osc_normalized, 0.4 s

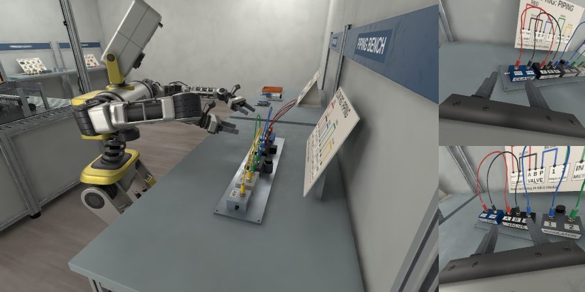R 482 93 141, 92 19 -33, 20 -98 -1, 59. L 560 381 141, 76 -55 -34, -59 -81 0, 59. Base. Camera 502 -867 497, -8 91 -42, 100 8 -2

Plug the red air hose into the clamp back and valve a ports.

[0.003, 0.007, -0.005, 0.000, 0.000, 0.000, -0.08, 0.000, 0.000, 0.000, 0.000, 0.000, 0.000, -0.08, 0.000, 0.000, 0.000]
